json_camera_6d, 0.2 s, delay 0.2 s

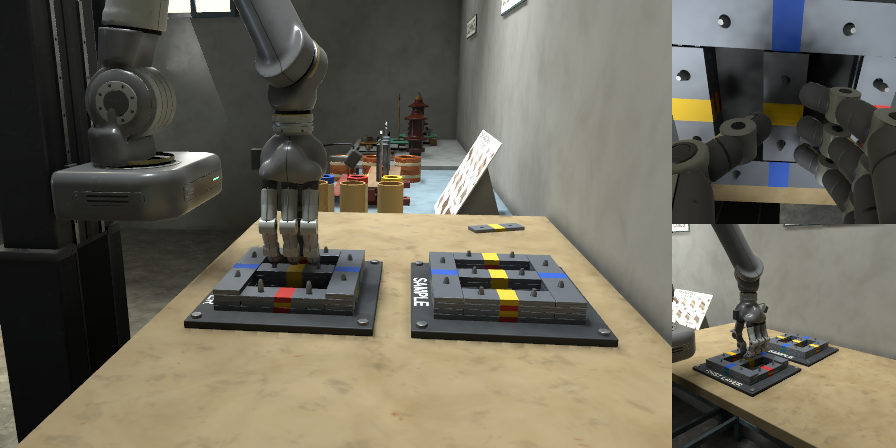R -62 35 931, 1 97 24, -11 24 -96, 20, tips 0 -23 176, 30 21 178, 0 21 178, -30 21 178. Base. Camera 334, -1 -97 -24
{"arm": {"position": [-0.062, 0.035, 0.931], "rotation": [0.993, 0.019, -0.113, -0.115, 0.238, -0.964], "gripper": 0.020, "thumb": [0.000, -0.023, 0.176], "index": [0.030, 0.021, 0.178], "middle": [0.000, 0.021, 0.178], "ring": [-0.030, 0.021, 0.178]}, "base": [0.000, 0.000, 0.000]}

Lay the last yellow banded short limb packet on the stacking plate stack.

{"arm": {"position": [-0.022, 0.011, 0.964], "rotation": [0.996, 0.013, -0.085, -0.086, 0.238, -0.967], "gripper": 0.021, "thumb": [0.000, -0.023, 0.176], "index": [0.030, 0.021, 0.178], "middle": [0.000, 0.021, 0.178], "ring": [-0.030, 0.021, 0.178]}, "base": [0.000, 0.000, 0.001]}
